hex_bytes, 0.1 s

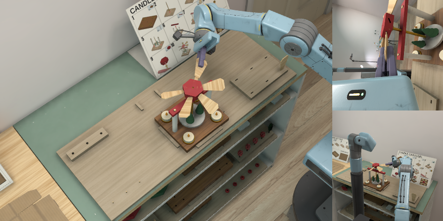R 59 1171 936, -16 16 -97, -48 85 22, 2. Base. Camera 1400, -4 84 54, 100 5 0

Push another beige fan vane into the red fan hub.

8007FE814800800800FFF800800800
